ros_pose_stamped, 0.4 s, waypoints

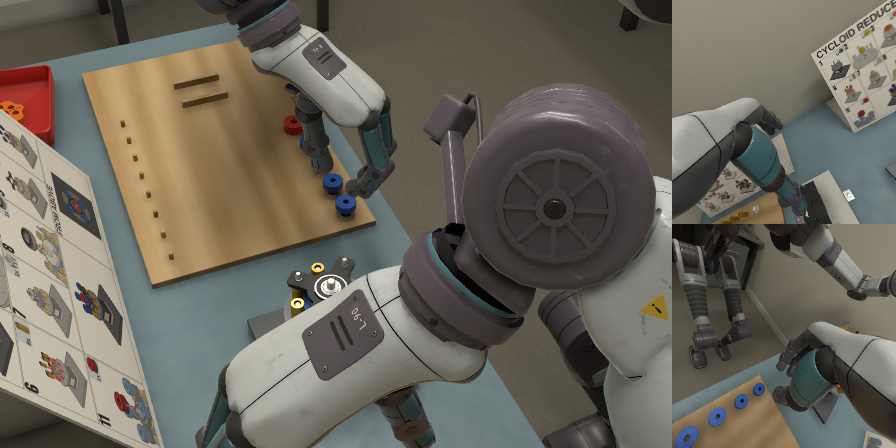R 547 -126 900, -1 1 -100, -54 84 1, 27, tips 22 34 153, 34 81 154, 9 82 154. L 734 276 1047, 0 0 -100, -100 0 0, 119, tips 22 14 152, 30 -130 154, 6 -130 154. Camera 824 529 1538, -27 -65 -72, -93 37 1
right_pose: {position: {x: 0.5472, y: -0.1261, z: 0.8998}, orientation: {x: 0.283, y: -0.959, z: -0.006, w: 0.002}}
right_gripper: {position: 0.0274}
right_thumb: {thumb_x: 0.0217, thumb_y: 0.0338, thumb_z: 0.1529}
right_index: {index_x: 0.0338, index_y: 0.0814, index_z: 0.1545}
right_middle: {middle_x: 0.0091, middle_y: 0.0818, middle_z: 0.1541}
left_pose: {position: {x: 0.7342, y: 0.2761, z: 1.0474}, orientation: {x: -0.707, y: 0.707, z: 0.000, w: 0.000}}
left_gripper: {position: 0.1190}
left_thumb: {thumb_x: 0.0216, thumb_y: 0.0136, thumb_z: 0.1519}
left_index: {index_x: 0.0299, index_y: -0.1296, index_z: 0.1536}
left_middle: {middle_x: 0.0058, middle_y: -0.1301, middle_z: 0.1545}

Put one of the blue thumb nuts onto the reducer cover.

right_pose: {position: {x: 0.5363, y: -0.1462, z: 0.8530}, orientation: {x: 0.361, y: -0.933, z: 0.001, w: 0.002}}
right_gripper: {position: 0.0292}
right_thumb: {thumb_x: 0.0216, thumb_y: 0.0328, thumb_z: 0.1531}
right_index: {index_x: 0.0338, index_y: 0.0823, index_z: 0.1546}
right_middle: {middle_x: 0.0091, middle_y: 0.0826, middle_z: 0.1542}
left_pose: {position: {x: 0.7343, y: 0.2760, z: 1.0470}, orientation: {x: -0.707, y: 0.707, z: 0.000, w: 0.000}}
